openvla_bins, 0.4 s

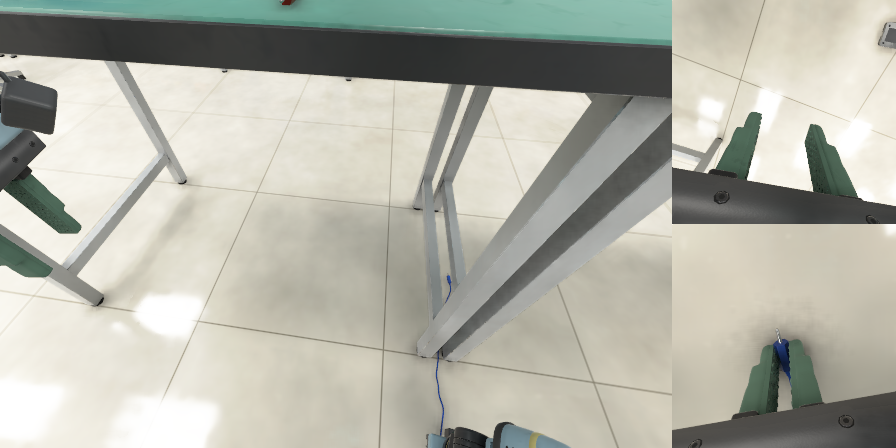R 260 569 704, 0 63 78, -96 -20 17, 11. L -282 19 278, 0 62 78, 0 78 -62, 40. Base. Head 0 51. Camera 920, 0 -63 -78

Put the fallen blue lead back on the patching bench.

126 102 96 128 128 128 1 128 128 128 128 128 128 94 128 128 128 128 128
